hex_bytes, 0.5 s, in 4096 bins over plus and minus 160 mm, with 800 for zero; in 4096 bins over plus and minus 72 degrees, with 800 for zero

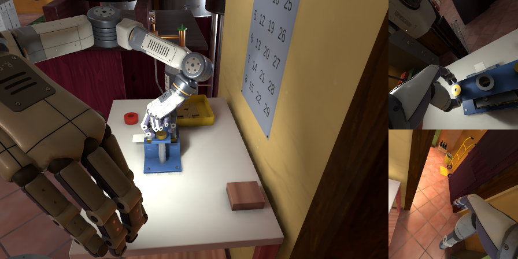R -101 200 177, 0 100 0, 92 0 -38, 96, tips 15 -12 123, 21 106 124, 4 106 125, -13 107 122, -28 104 102. L -86 466 681, 0 100 0, 95 0 33, 41, tips 16 -19 124, 24 -74 125, 6 -75 125, -10 -40 63, -21 -39 57. Base. Camera 598, 2 56 83, 100 -3 0

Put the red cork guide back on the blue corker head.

800800800800800800000800800800800800800800800800800800800800800800C4E73D6F87F680A2C350E80087780080078180080178680080180281A7FE7FC80E800800800
